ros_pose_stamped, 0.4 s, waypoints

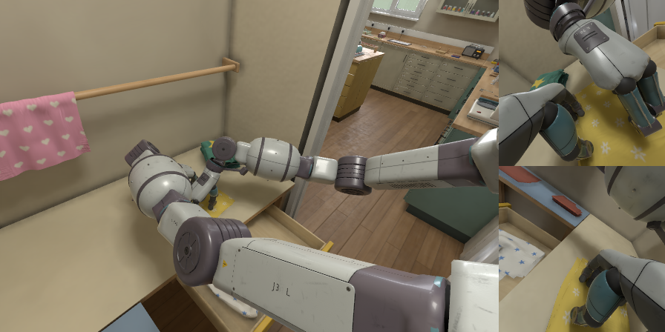R 694 13 821, 0 -1 -100, 5 100 -1, 57, tips 21 19 153, 30 97 154, 6 96 154. L 812 8 821, 0 -1 -100, 4 100 -1, 57, tips 21 -19 153, 29 -97 154, 6 -97 154. Base. Camera 226 414 1526, 46 -64 -61, -75 -65 12
right_pose: {position: {x: 0.6940, y: 0.0130, z: 0.8213}, orientation: {x: 0.023, y: 1.000, z: -0.006, w: 0.000}}
right_gripper: {position: 0.0567}
right_thumb: {thumb_x: 0.0213, thumb_y: 0.0195, thumb_z: 0.1529}
right_index: {index_x: 0.0302, index_y: 0.0969, index_z: 0.1542}
right_middle: {middle_x: 0.0060, middle_y: 0.0963, middle_z: 0.1542}
left_pose: {position: {x: 0.8119, y: 0.0078, z: 0.8214}, orientation: {x: 0.022, y: 1.000, z: -0.004, w: 0.002}}
left_gripper: {position: 0.0567}
left_thumb: {thumb_x: 0.0215, thumb_y: -0.0195, thumb_z: 0.1533}
left_index: {index_x: 0.0295, index_y: -0.0965, index_z: 0.1545}
left_middle: {middle_x: 0.0058, middle_y: -0.0966, middle_z: 0.1545}
base: {forward: 0.0000, left: 0.0000, turn_left: 0.000}

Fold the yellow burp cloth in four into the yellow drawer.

right_pose: {position: {x: 0.6940, y: 0.0130, z: 0.8173}, orientation: {x: 0.023, y: 1.000, z: -0.006, w: 0.001}}
right_gripper: {position: 0.0557}
right_thumb: {thumb_x: 0.0212, thumb_y: 0.0196, thumb_z: 0.1529}
right_index: {index_x: 0.0302, index_y: 0.0958, index_z: 0.1552}
right_middle: {middle_x: 0.0060, middle_y: 0.0966, middle_z: 0.1543}
left_pose: {position: {x: 0.8119, y: 0.0078, z: 0.8194}, orientation: {x: 0.021, y: 1.000, z: -0.003, w: 0.003}}
left_gripper: {position: 0.0555}
left_thumb: {thumb_x: 0.0214, thumb_y: -0.0211, thumb_z: 0.1533}
left_index: {index_x: 0.0295, index_y: -0.0954, index_z: 0.1545}
left_middle: {middle_x: 0.0058, middle_y: -0.0956, middle_z: 0.1544}
base: {forward: -0.0001, left: 0.0001, turn_left: -0.001}
